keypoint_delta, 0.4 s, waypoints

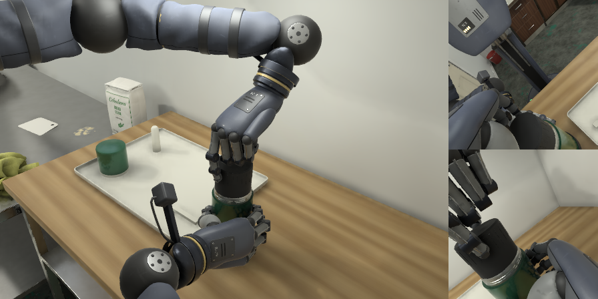R 21 430 480, 2 39 92, 100 -5 0, 64, tips 22 9 125, 23 88 125, 5 88 125, -12 83 121, -28 84 109. L 22 333 489, 0 100 -1, 77 1 64, 38, tips 22 -10 125, 13 -82 125, 6 -45 63, -10 -43 55, -22 -42 50. Base. Camera 533, 1 52 85, 100 -2 0

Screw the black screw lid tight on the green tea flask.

R503505500509501498480504500t499552483i498469496m500482497r500494500l500500500 L500500501508501505492501495t499508500i501491500m500501503r500501502l501501501 B500500500
